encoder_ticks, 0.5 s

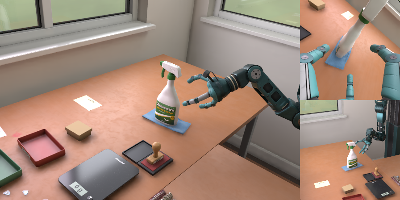R joints -30 -12 141 26 -71 93, 414 198 152, 80 15 -59, 19 -98 0, 117, tips 0 -67 152, 57 33 152, -58 33 152. Torso joints 606. Camera -121 1094 703, 56 -66 -49, -73 -68 7
1712,1913,3654,2342,1241,3102,117,0,-67,152,57,33,152,-58,33,152,606

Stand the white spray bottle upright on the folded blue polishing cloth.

1710,1945,3698,2335,1137,3165,118,0,-68,152,58,34,152,-58,34,152,606
